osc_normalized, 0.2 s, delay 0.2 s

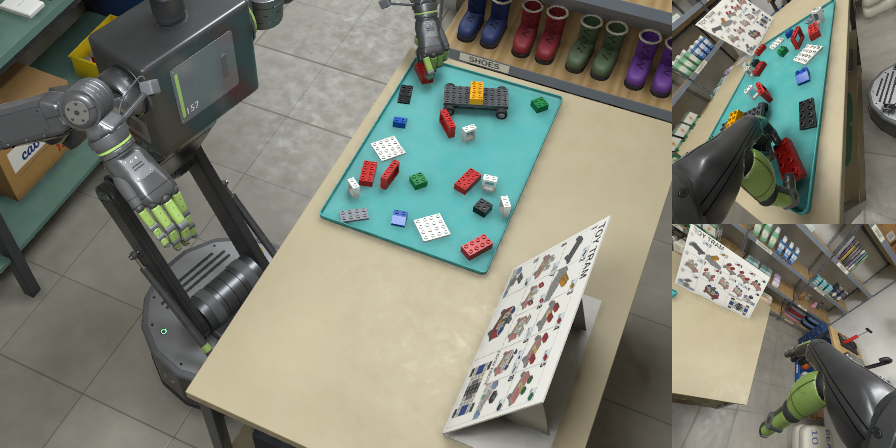R 367 -325 1263, 0 0 -100, 100 0 0, 96, tips 15 -12 123, 21 106 124, 4 106 125, -13 107 122, -28 104 102. L 197 616 841, 0 0 -100, -81 58 0, 30, tips 16 -16 108, 16 -78 109, 6 -44 72, -10 -40 65, -21 -39 58. Base. Camera 1168 -771 2323, -43 45 -78, 75 66 -3

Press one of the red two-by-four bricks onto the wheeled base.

[0.000, 0.000, 0.000, 0.000, 0.000, 0.000, -1.00, 0.000, 0.000, 0.000, 0.000, 0.000, 0.000, 0.000, 0.000, 0.000, 0.000, 0.000, 0.000, 0.000, 0.000, 0.000, 0.016, 0.003, 0.059, -0.001, 0.001, -0.007, 0.69, 0.000, 0.000, 0.000, 0.000, 0.007, -0.005, 0.000, 0.000, -0.007, 0.000, 0.000, -0.007, -0.002, -0.001, -0.006, 0.000, 0.000, 0.000]
